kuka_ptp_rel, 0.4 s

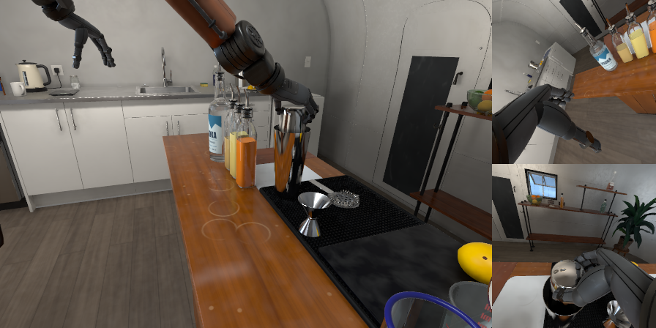R joints 21 50 -25 72 136 5 -82, 623 -559 228, 61 18 -77, 28 -96 0, 53, tips 16 7 105, 18 73 105, 3 73 105, -11 68 102. L joints -44 38 -10 104 -63 33 83, 490 -73 322, 0 0 -100, -100 0 0, 81, tips 13 10 103, 18 -89 104, 3 -89 105, -11 -90 102. Torso joints 312. Camera 0 -733 362, 83 39 -39, 44 -90 2

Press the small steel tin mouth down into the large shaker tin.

R: PTP_REL {A1 0.53, A2 -0.19, A3 0.89, A4 -0.36, A5 -0.58, A6 -0.53, A7 0.02}
R: GRIP(38.3)
R: SET_thumb({thumb_x 1.1, thumb_y -3.6, thumb_z 2.0})
R: SET_index({index_x -0.2, index_y 2.8, index_z 1.0})
R: SET_middle({middle_x 0.5, middle_y 0.9, middle_z 1.0})
L: PTP_REL {A1 -0.06, A2 0.05, A3 -0.01, A4 0.00, A5 -0.03, A6 0.01, A7 0.07}
